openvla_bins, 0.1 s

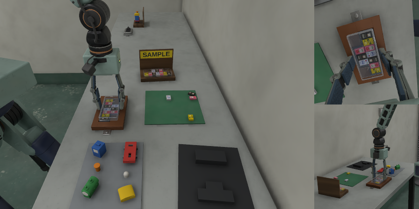R -158 -6 715, 0 80 60, -100 2 -2, 62. Camera 1272, 0 -80 -60

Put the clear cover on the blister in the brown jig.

128 129 129 128 128 128 110
